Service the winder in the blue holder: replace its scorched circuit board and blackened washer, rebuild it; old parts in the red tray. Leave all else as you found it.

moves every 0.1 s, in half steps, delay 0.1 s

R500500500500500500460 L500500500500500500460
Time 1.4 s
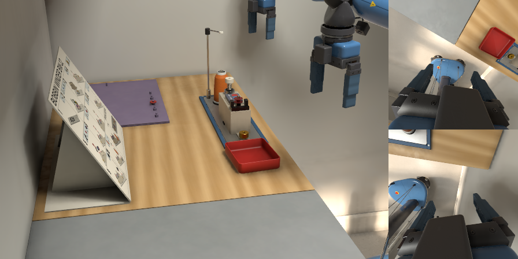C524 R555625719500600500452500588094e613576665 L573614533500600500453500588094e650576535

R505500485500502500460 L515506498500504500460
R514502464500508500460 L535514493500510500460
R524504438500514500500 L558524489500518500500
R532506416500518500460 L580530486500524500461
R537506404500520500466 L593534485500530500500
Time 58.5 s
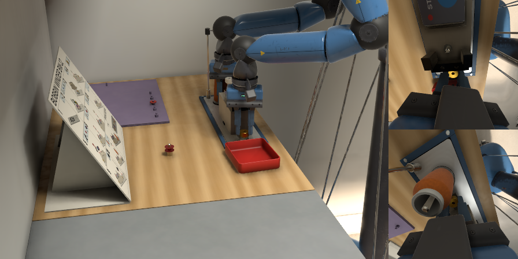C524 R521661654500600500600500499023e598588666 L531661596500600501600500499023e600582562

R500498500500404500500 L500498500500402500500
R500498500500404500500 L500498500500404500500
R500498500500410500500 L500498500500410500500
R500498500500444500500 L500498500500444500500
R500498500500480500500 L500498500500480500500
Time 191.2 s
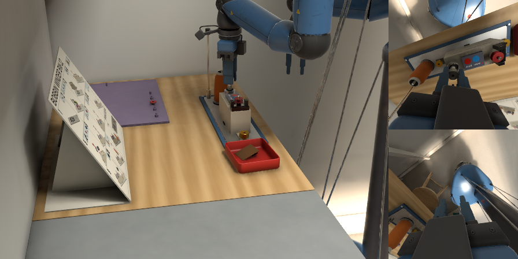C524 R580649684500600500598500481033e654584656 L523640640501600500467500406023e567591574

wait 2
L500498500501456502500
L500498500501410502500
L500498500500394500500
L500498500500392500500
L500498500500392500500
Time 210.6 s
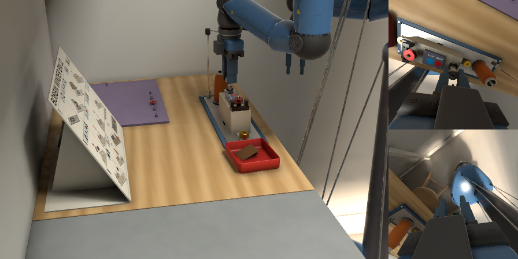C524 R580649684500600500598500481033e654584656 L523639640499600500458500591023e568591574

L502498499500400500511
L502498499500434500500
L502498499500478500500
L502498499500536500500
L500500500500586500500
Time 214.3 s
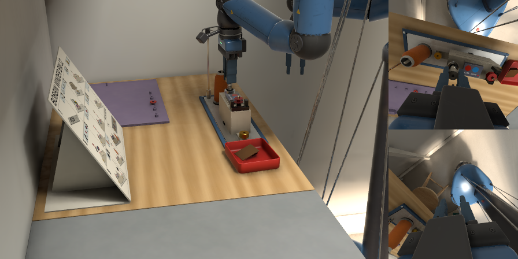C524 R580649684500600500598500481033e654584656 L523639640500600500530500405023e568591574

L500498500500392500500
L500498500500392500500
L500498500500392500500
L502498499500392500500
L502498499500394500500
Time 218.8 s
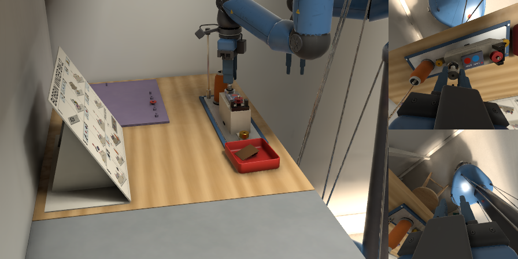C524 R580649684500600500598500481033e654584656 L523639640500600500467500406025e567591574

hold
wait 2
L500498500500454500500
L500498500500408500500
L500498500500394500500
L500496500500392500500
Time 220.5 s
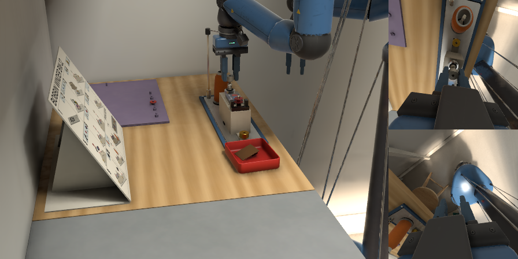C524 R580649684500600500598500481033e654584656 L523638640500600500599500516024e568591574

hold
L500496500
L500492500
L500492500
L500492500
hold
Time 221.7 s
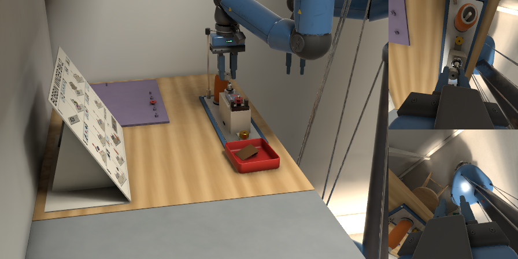C524 R580649684500600500598500481033e654584656 L520636637500600501599500516024e568591574

L443522438
L442540441498498501500
L448556447
L455568454
L460572459
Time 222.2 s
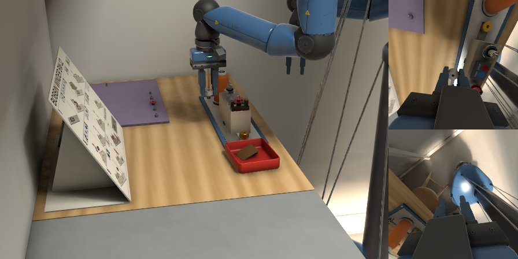C524 R580649684500600500598500481033e654584656 L506644620501600501599499517024e570591573

L464568466
L475564477
L488558488
L495544496
L498530501
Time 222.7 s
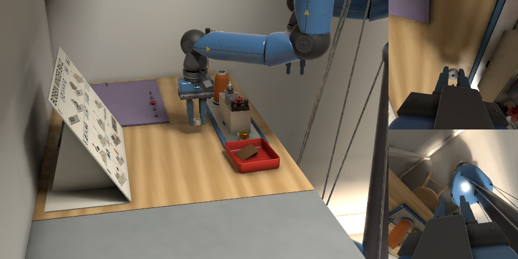C524 R580649684500600500598500481033e654584656 L498662613500600500599500517024e567591575

L501520502
L503514501500502500512
L500506500
L500502500500500500500
hold
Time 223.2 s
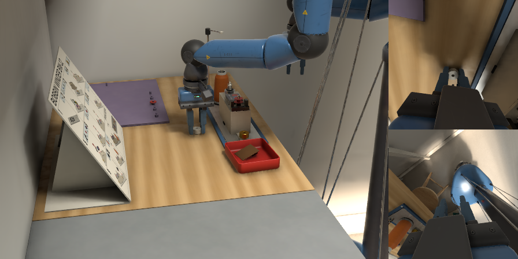C524 R580649684500600500598500481033e654584656 L498668613500600500599500516024e566591576

hold
hold
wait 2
L500478500
L503454501500500500490
L511438510
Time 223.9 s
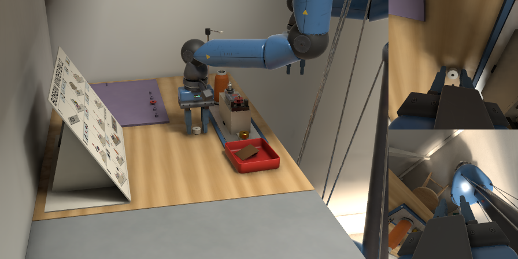C524 R580649684500600500598500481033e654584656 L498666613500600500599500516036e567591575

L521428520
L529420530
L534420534
L540426541501500497500
L548436546
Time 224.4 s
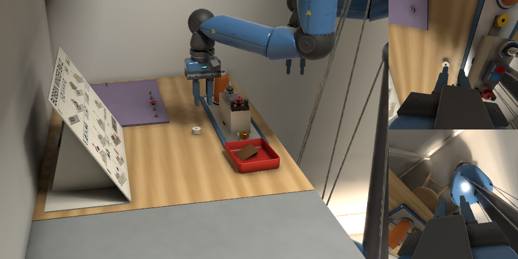C524 R580649684500600500598500481033e654584656 L504646619499600500599501516026e570591573

L551454551
L552472553
L548490555
L545502553500500500500
L538506545
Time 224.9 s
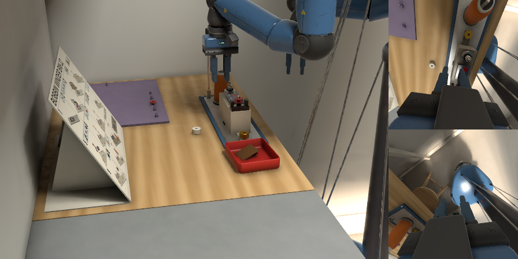C524 R580649684500600500598500481033e654584656 L517635632500600500599500516026e569591573

L527504535
L516502519
hold
hold
L500500500
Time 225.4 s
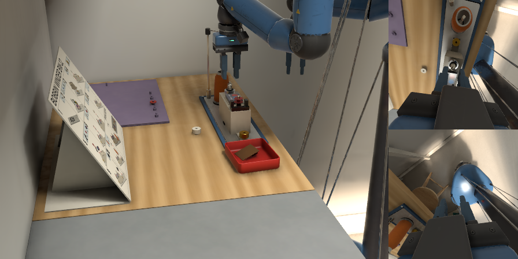C524 R580649684500600500598500481033e654584656 L524636640500600500599500516026e568591574

L500502500
L498518501
L500532500
L500534500
L500530500
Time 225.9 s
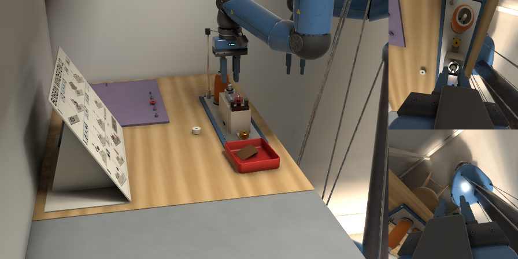C524 R580649684500600500598500481033e654584656 L523640640500600500599500516026e568591574

L500518500
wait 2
L500500500500500500496
hold
L500498500500500500496
hold
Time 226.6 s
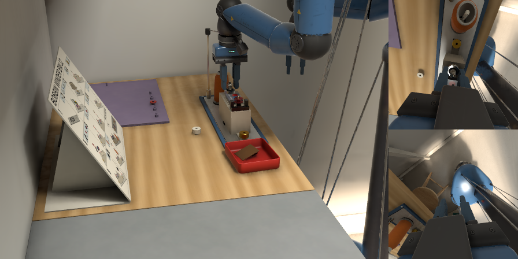C524 R580649684500600500598500481033e654584656 L523644640500600500599500516026e568591574

L500500500500500500496
hold
L500500500500500500496
hold
hold
L502500499500500500496
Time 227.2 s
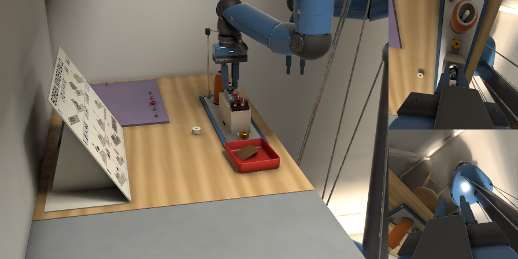C524 R580649684500600500598500481033e654584656 L523644640500600500599500516018e568591574

hold
L500498500500500500496
hold
L500500500500500500496
L500500500
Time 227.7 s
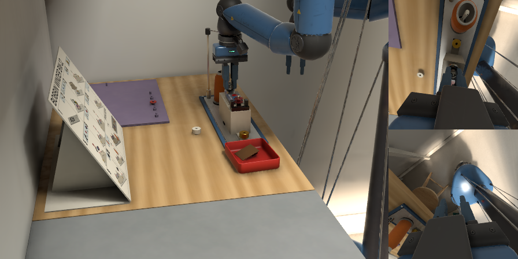C524 R580649684500600500598500481033e654584656 L523644640500600500599500516013e568591574

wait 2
L497498499
L496498500
L496496500
L497494499
L497492499
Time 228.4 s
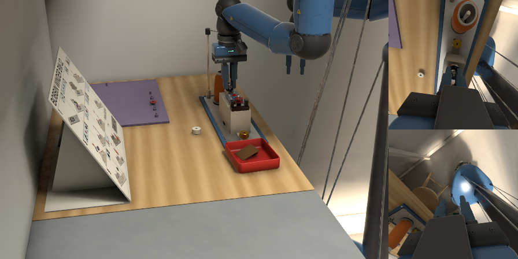C524 R580649684500600500598500481033e654584656 L523644640500600500599500516013e568591574

L497490499
L499490498
L500488500
L503484501
L503480501
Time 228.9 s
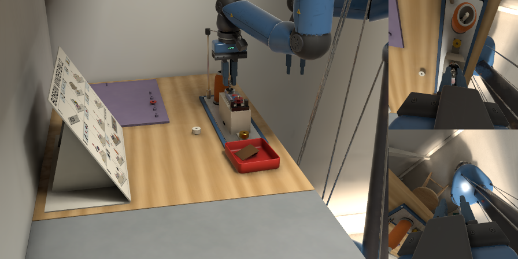C524 R580649684500600500598500481033e654584656 L523641640500600500599500516013e568591574

L503476501
L502474499
L502482499
hold
hold
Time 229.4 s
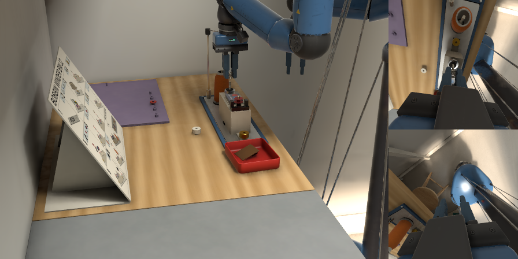C524 R580649684500600500598500481033e654584656 L524636640500600500599500516013e567591574

hold
L475496494500500500490
L454492488
L447490485
L450494485
L458506487
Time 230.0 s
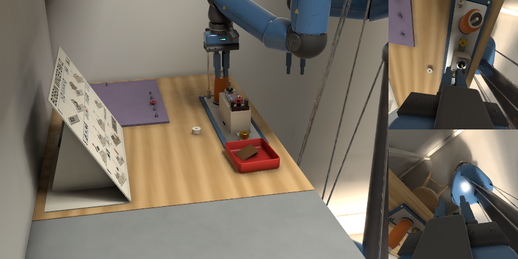C524 R580649684500600500598500481033e654584656 L516634638501600500599499516013e565591577

L468524489
L469548486
L459566482
L451578480501500502500
L451582480
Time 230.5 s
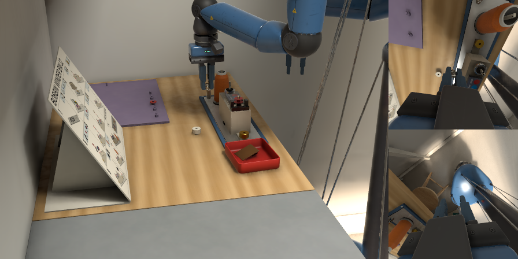C524 R580649684500600500598500481033e654584656 L505644634501600500599499516013e563591579

L463576484
L476566491
L488552495
L499540498
L501526502
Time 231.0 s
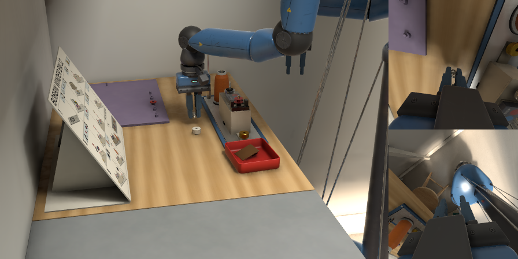C524 R580649684500600500598500481033e654584656 L496664630500600500599500516013e558590582

L500516500500500500515
L500508500
hold
hold
hold
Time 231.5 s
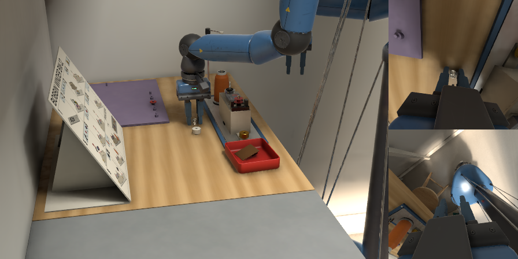C524 R580649684500600500598500481033e654584656 L496668630500600500599500516028e558590582

hold
L502478499
L503454501
L513436506
L523424512
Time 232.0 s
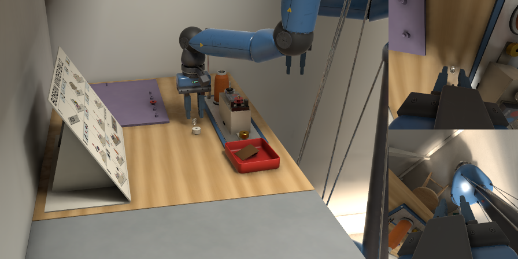C524 R580649684500600500598500481033e654584656 L497661630500600500599500516028e559590582

L532416516500500500500
L537414520
L537420520
L533430518
L526446513
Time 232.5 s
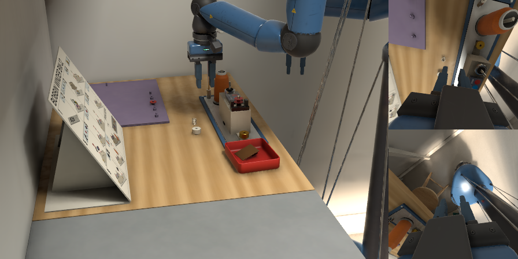C524 R580649684500600500598500481033e654584656 L506639635499600501599501516028e563591579

L519462510
L521484508
L530500508
L544512509
L554516510
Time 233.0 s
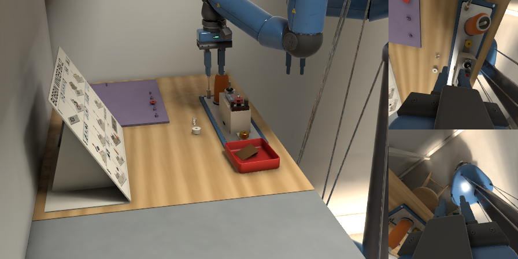C524 R580649684500600500598500481033e654584656 L513633638500600500599500516028e564591579

L552516509
L540512509
L524508505
hold
hold
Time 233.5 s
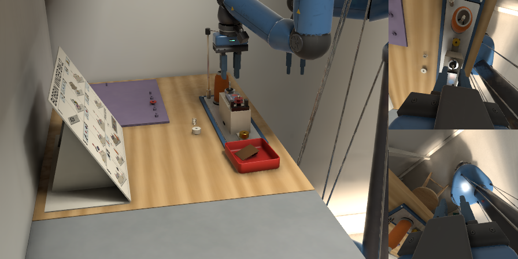C524 R580649684500600500598500481033e654584656 L524636640500600500599500516028e568591574

hold
L500514500
L500528500
L500532500
L500530500
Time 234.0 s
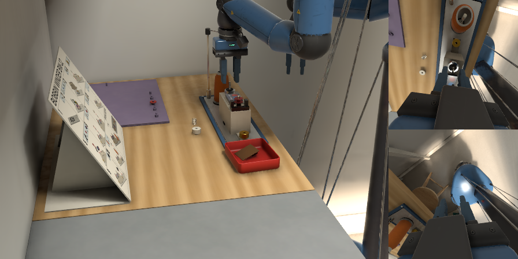C524 R580649684500600500598500481033e654584656 L523640640500600500599500516028e568591574

L500526500
L502522499
L500512500
hold
L500500500500500500496
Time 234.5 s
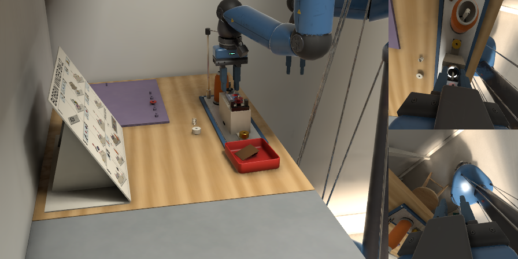C524 R580649684500600500598500481033e654584656 L523646640500600500599500516028e568591573

hold
L500500500500500500496
L500502500500500500496
hold
L500500500500500500496
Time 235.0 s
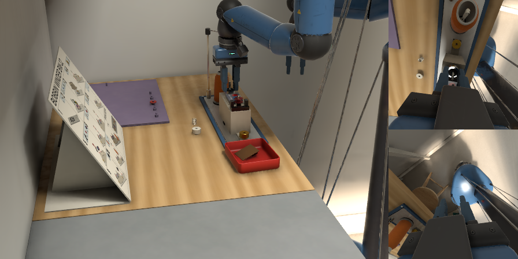C524 R580649684500600500598500481033e654584656 L523646640500600500599500516024e568591574

hold
L500500500500500500496
hold
L500500500500500500496
L500500500500500500505
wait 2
L500496500
L500490500
L500486500
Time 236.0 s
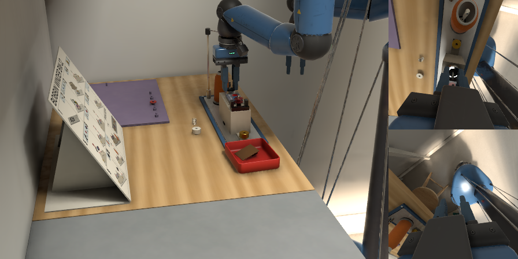C524 R580649684500600500598500481033e654584656 L523645640500600500599500516021e568591574

L500486500
L500482500
L500476500
L500470500
L500468500
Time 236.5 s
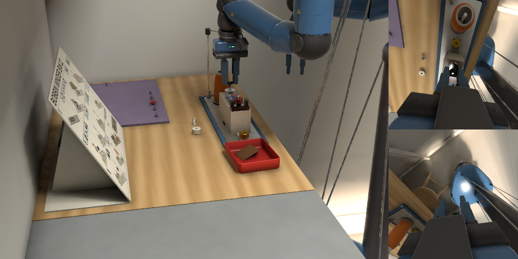C524 R580649684500600500598500481033e654584656 L523640640500600500599500516021e568591574

L500480500
L500492500
hold
hold
L502496480498500501500
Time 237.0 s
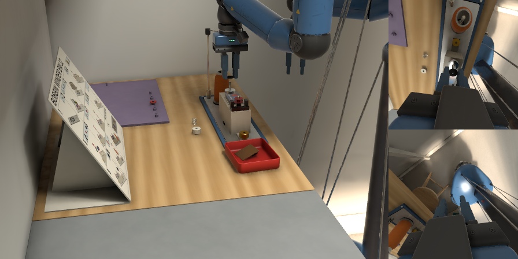C524 R580649684500600500598500481033e654584656 L523636640500600500599500516021e567591574

L505490458497500502500
L509486437492500502500
L511484424490500503500
L512486414490500503500
L512486410488500503500
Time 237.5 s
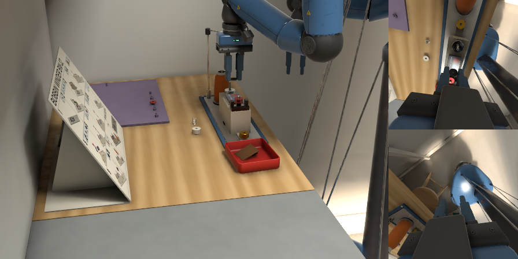C524 R580649684500600500598500481033e654584656 L526633625498600495599503516021e573590567

L511488408488500503500
L509490409488502503500
L510494413488502503500
L508496422488500503500
L505496437490500503500
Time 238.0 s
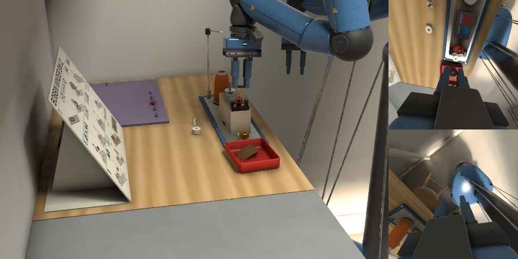C524 R580649684500600500598500481033e654584656 L529630600496599485599507515021e587587556

L504498456494500501500
L501500478
L499500494
hold
hold
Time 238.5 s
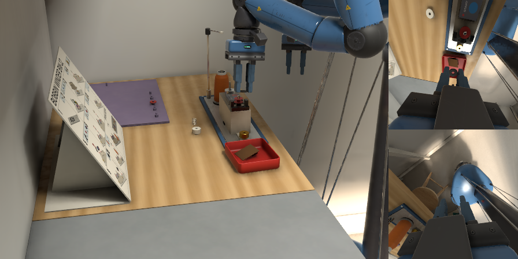C524 R580649684500600500598500481033e654584656 L529630592495598481599508515021e594584554

R500500500
R500510500e499510498 L500510500e499510498
R500526500e499526498 L500526500e499526498
R500538500e499538498 L500538500e499538498
R500540500e500540500 L500540500e499540498
R500534500e502538499 L500534500e499538498
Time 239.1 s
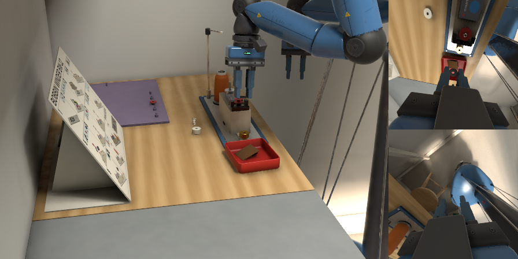C524 R580654684500600500598500481033e654589656 L529635592495598481599508515021e594589554

R500518500e502522499 L500518500e499522498
hold
hold
hold
hold
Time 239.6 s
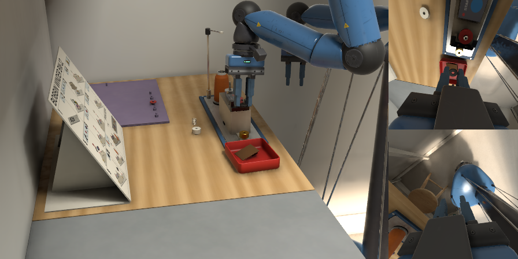C524 R580658684500600500598500481033e654594656 L529640592495598481599508515021e593594554

L506506483495500499500
L512514461488498495500
L517520442483498494500
L521524430479498492500
L523530424475498489500
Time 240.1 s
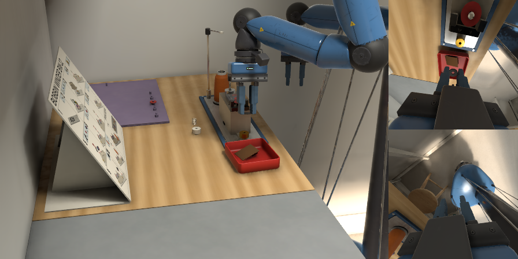C524 R580659684500600500598500481033e654594656 L532643583499596471599506515021e597593553

L522534422473498490500
L518534432474498492500
L517534446479498492500
L510534466488500495500
L504532484495500499500
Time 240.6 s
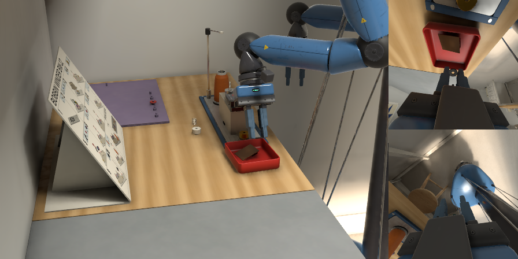C524 R580659684500600500598500481033e654594656 L537653565508587452599500516021e603591556

L501518495
hold
L500500500
hold
L500502500
L502512492
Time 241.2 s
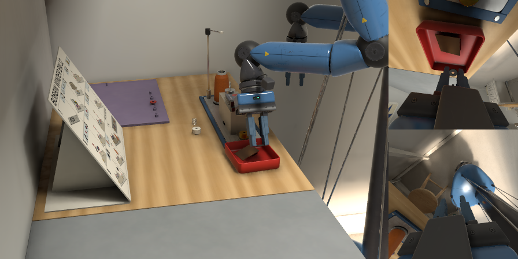C524 R580659684500600500598500481033e654594656 L537656564508587451599500516021e603591557

L504524486
L504530484
L503528485
L503524489
L503520494
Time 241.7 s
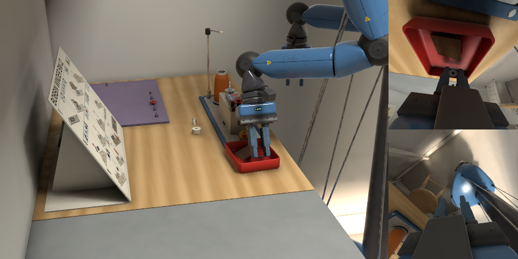C524 R580659684500600500598500481033e654594656 L538663560508587451599500516021e605591560

L500514496
L499510498
L498506501
hold
hold
